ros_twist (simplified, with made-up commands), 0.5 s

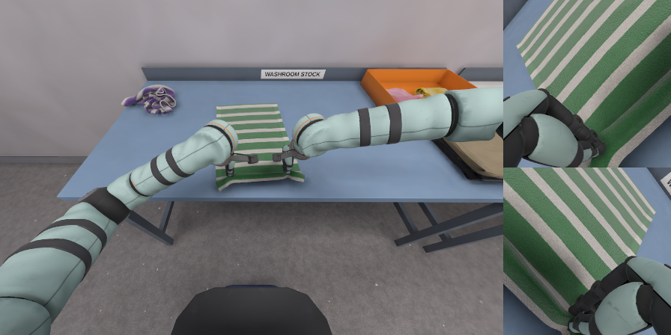R 514 -115 842, -22 -2 -97, 97 9 -22, 0, tips 11 30 105, 18 40 105, 4 41 105. L 495 66 843, -22 -2 -98, -97 -10 22, 0, tips 11 -39 103, 17 -36 103, 3 -43 106. Base. Head 0 40. Camera 190 -1 1279, 60 0 -80, 0 -100 0

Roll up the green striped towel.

right_twist: {linear: {x: 0.039, y: 0.004, z: 0.014}, angular: {x: -0.05, y: 0.55, z: -0.01}}
right_gripper: {position: 0.000}
right_thumb: {thumb_x: 0.000, thumb_y: 0.000, thumb_z: 0.000}
right_index: {index_x: 0.000, index_y: 0.000, index_z: 0.000}
right_middle: {middle_x: 0.000, middle_y: 0.000, middle_z: 0.000}
left_twist: {linear: {x: 0.036, y: 0.003, z: 0.014}, angular: {x: -0.07, y: 0.55, z: 0.00}}
left_gripper: {position: 0.000}
left_thumb: {thumb_x: 0.000, thumb_y: 0.000, thumb_z: 0.000}
left_index: {index_x: 0.000, index_y: 0.000, index_z: 0.000}
left_middle: {middle_x: 0.000, middle_y: 0.000, middle_z: 0.000}
cmd_vel: {linear: {x: 0.000, y: 0.000}, angular: {z: 0.000}}
head: {pan: 0.00, tilt: 0.00}
